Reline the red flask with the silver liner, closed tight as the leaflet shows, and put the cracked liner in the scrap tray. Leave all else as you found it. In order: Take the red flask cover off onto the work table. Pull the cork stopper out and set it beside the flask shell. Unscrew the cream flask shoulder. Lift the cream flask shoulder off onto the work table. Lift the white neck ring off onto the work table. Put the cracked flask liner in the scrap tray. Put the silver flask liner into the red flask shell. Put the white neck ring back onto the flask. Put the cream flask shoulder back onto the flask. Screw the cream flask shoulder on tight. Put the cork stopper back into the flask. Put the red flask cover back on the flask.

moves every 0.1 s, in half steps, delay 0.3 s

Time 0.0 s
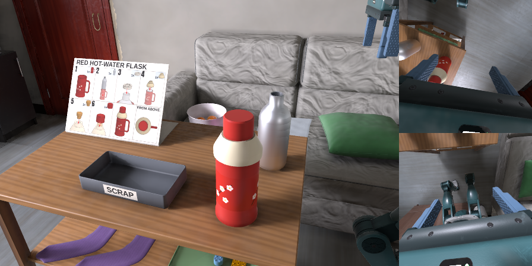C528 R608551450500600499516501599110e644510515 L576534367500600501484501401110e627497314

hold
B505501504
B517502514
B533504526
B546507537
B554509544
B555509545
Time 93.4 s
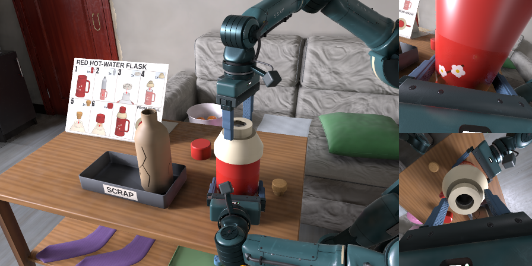C528 R518583407500600500444500417077e569515460 L518621412515505599599501485105e578602330

R499500502500392500500
R500500500498390499500
R500500500498390499500
R499500502500390500500e494512510
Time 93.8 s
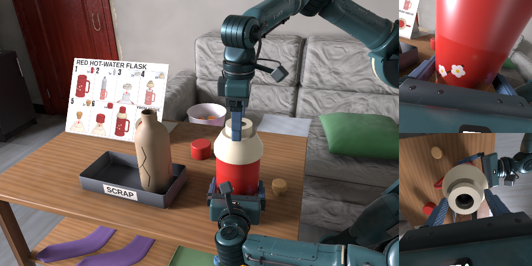C528 R518583406500600501490501400077e568517462 L518621411515505599599500485105e578602330

R500500500500390500500
R501500498500392500500
R498502499498392499500
R498500499498392499500
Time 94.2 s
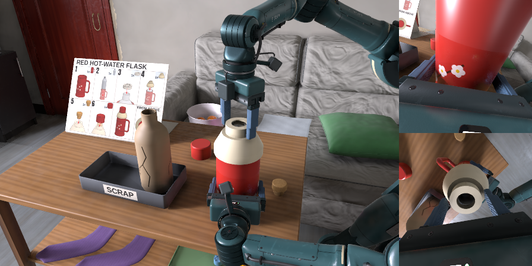C528 R517583407500600500564500423077e566521465 L518621411515505599599500485105e578601330

R499500502500392500500
R500500500500390500500e497510503
R500500500500390500500
R500500500500392500500
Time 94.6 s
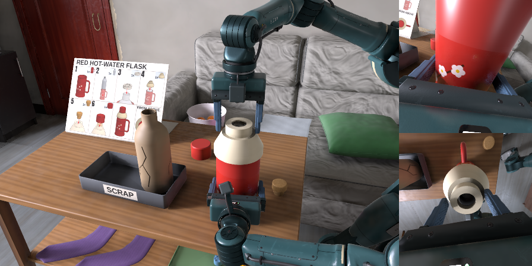C528 R517583406500600500600500492077e564525466 L518621411515505599599500485105e578601331

R500500500500392500500
R500500500500390500500
R500500500500390500500
R500500500501392498500e498508499
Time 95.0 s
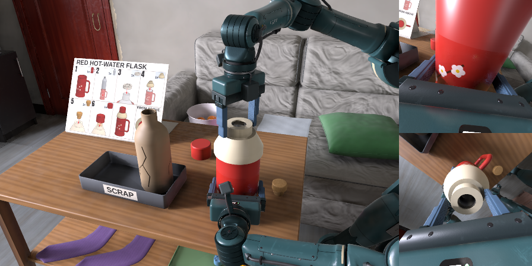C528 R517583406500600500582500557077e563527467 L518621411515505599599500485105e578601331

R500502500501392498500
R501500498500390500500
R502500501498398499500
R500500500500436500500
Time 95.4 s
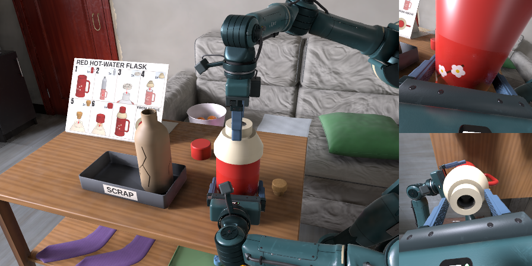C528 R517583406500600500517500599077e562530468 L518621411515505599599500485105e578601331

R500500500500474500500
hold
hold
R500500500500502500460
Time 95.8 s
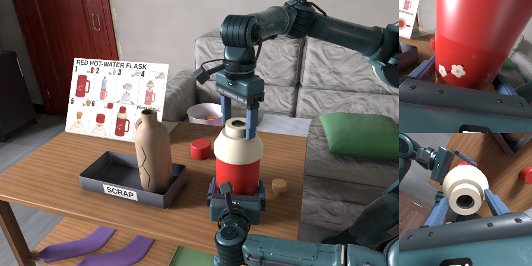C528 R518583406500600499446501584077e561533468 L518621411515505599599500485105e578601331

R500500500500502500460
R500500500500500500460
R500500500500500500460
R500500500500500500490
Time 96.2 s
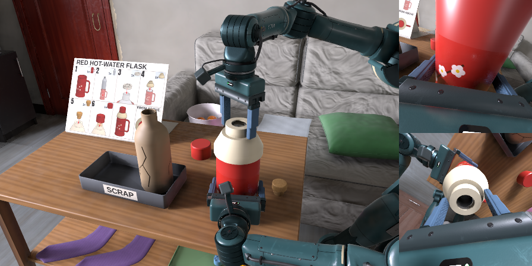C528 R518583406500600500442500581072e561533468 L518621411515505599599500485105e578601331

R500500500500500500490
R500500500500508500490
R500500500502542501500
R500500500502582501500
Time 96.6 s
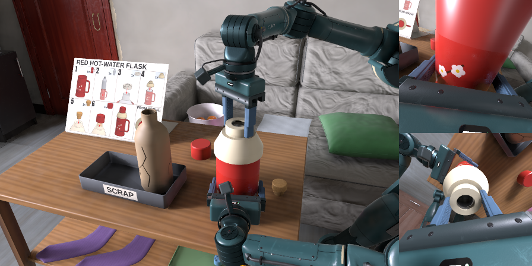C528 R518583406500600499442501581060e561533468 L518621412515505599599500485105e578601331

R500500500502602501500e506484496
R500500500502606501500
R500500500502606501500
R500500500500606500500
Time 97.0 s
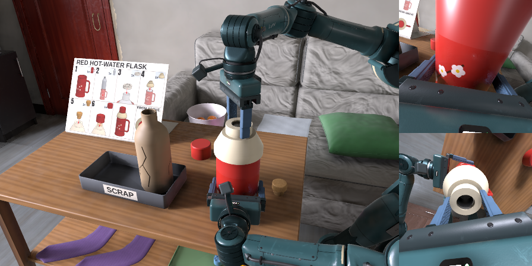C528 R518583406500600500478500597060e561532468 L518621411515505599599501485105e579601331

R500500500500606500500
R500500500500606500500e504484495
R499500497500606500500
R498500499500606500500
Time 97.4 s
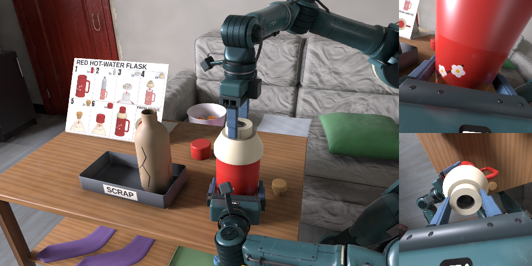C528 R518583407500600500552500586060e562529468 L518621411515505599599500485105e578602331

R500500500500606500500
R500502500500606500500e507482494
R501502498500606500500
R499500497500606500500
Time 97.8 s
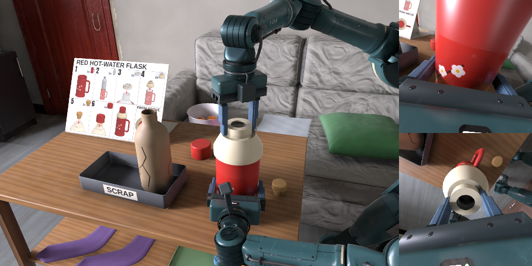C528 R518583407500600500594500535060e563527467 L518621411515504599599500485105e578601331

R499500497500606500500
R498502499500606500500
R498502499500606500500e510482491
R498502499500606500500
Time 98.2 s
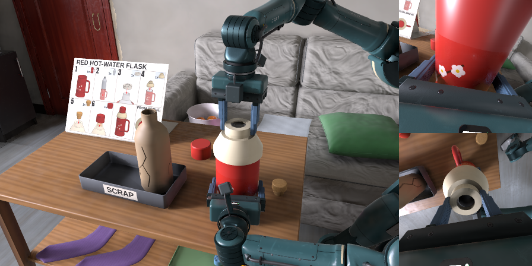C528 R518583407500600500592500460060e565523466 L518621411515504599599500485105e578601331

R499502497500606500500
R498502499500608500500
R498502499500606500500
R498500499500602500500
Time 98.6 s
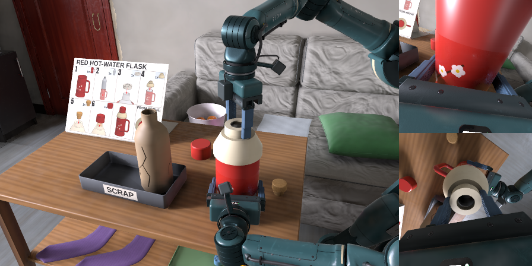C528 R518583407500600500529500404060e566520464 L518621411515505599599500485105e578601331

R498500499500578500500e511482489
R498500499500550500517
R500500500500524500500
hold
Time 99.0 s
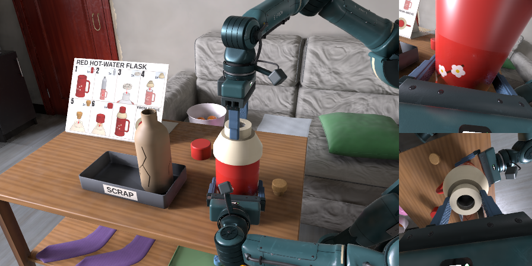C528 R518583407500600500457500410060e568517462 L518621411515505599599500485105e578601331

hold
R500500500500492500500
R500500500500454500500
R499500502500414500500
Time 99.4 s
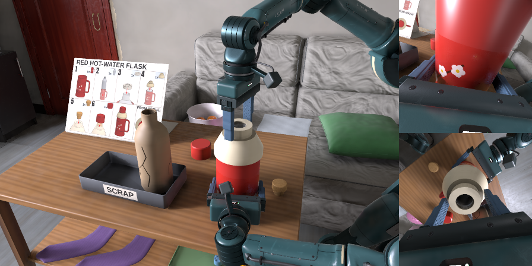C528 R518583407500600500444500417077e569515460 L518621411515505599599500485105e578601331

R499500502500392500500
R500502500498388499500
R498500499498386499500
R498500499500386500500
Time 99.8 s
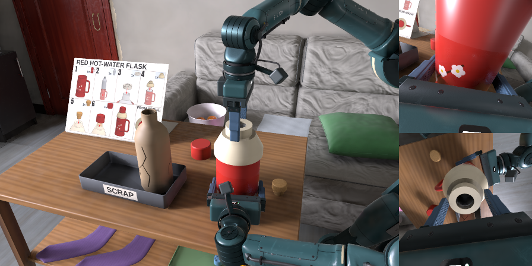C528 R518583407500600500472500404077e568516462 L518621411515505599599500485105e578601331

R500500500500388500500e493514506
R500500500500388500500
R500500500498386499500
R500502500498386499500
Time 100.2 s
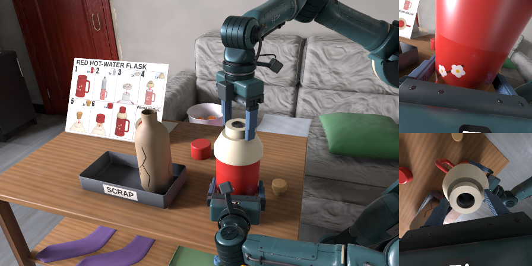C528 R518583406500600500560500420077e565521465 L518621411515505599599500485105e579601331

R500500500500388500500
R500500500500388500500e496510500
R500500500500388500500
R500500500500388500500
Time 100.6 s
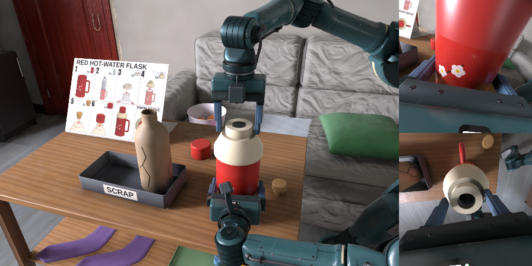C528 R517583407500600499598500479077e564525466 L518621411515505599599500485105e579601331

R500500500500386500500
R500500500500394500500
R500502500500432500500
R500500500
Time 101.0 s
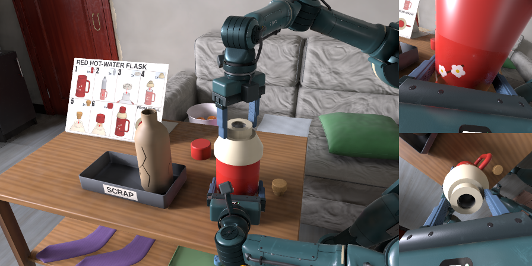C528 R518583406500600500576500565077e563527467 L518621411515505599599500485105e578601330

R500500500501496498500
hold
hold
hold
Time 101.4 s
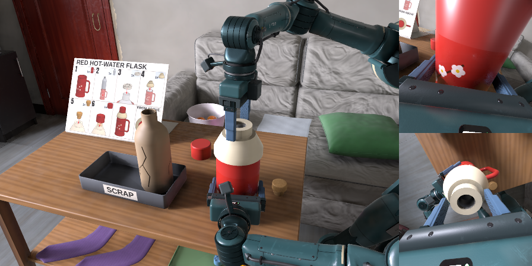C528 R518583407500600500544500590077e562530468 L518621411515505599599500485105e579601330

R502500501499500502460
R502500501499500502460
R499500502500502500460
R500500500500502500460
R500500500500500500490
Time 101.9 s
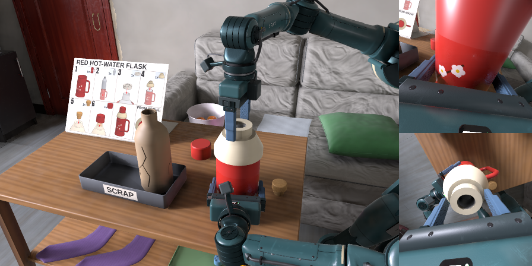C528 R518583406500600500544500590074e562530468 L518621411515505599599500485105e579601330

R500500500500500500490
R500500500500508500490
R500500500500544500500
R500500500500586500500e504486495
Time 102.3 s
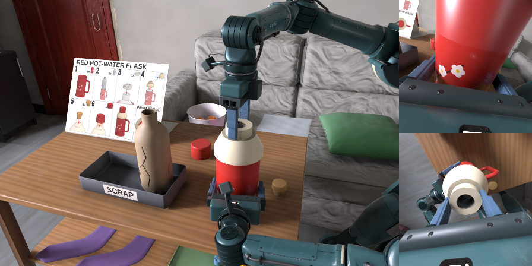C528 R518583407500600500545500589060e562530468 L518621411515505599599500485105e578601331

R500500500500608500500
R500500500500612500500
R500500500500612500500
R500502500500612500500e507482494
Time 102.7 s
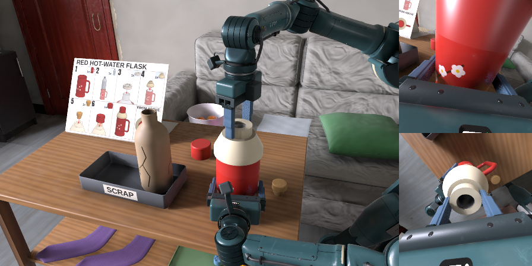C528 R518583407500600500570500571060e563528468 L518621411515505599599500485105e578601331

R500502500500612500500
R498502499500612500500
R498502499500612500500
R500502500500612500500e509478488
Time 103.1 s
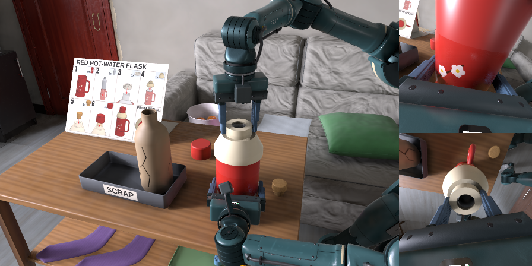C528 R518583407500600500600500498060e564525467 L518621411515505599599500485105e578601331

R500502500502612501500
R500502500502612501500
R499502502502612501500
R499502502502612501500
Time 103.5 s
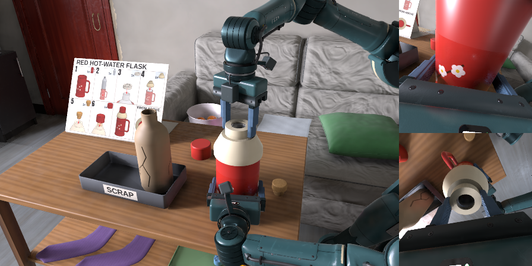C528 R518583407500600500568500426060e565521465 L518621411515505599599500485105e578601331

R500502500502612501500
R500502500503612499500
R499502502503612499500
R499502502503610499500e506490490
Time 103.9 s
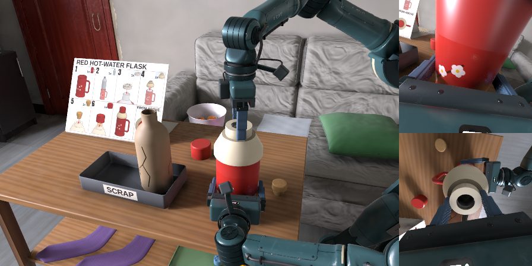C528 R518584407500600500493500400060e567518464 L518621412515505599599500485105e578601331

R499502502503602499500
R499502502503590499500e501502498
R499502502503580499500
R499502502501574498500
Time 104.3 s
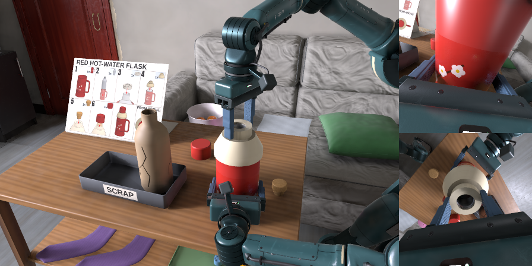C528 R518584407500600500423499436060e569515461 L518621412515505599599500485105e578601331

R501502498500562500500
R501500498500550500500
R498502499500534500500
hold
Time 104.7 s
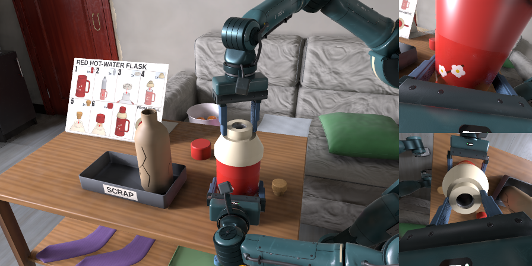C528 R518584407500600500401500488060e569514460 L519621411517505598599500483105e578601331

hold
R498502499500498500500
R498502499500490500528 L496500500502496501510
hold
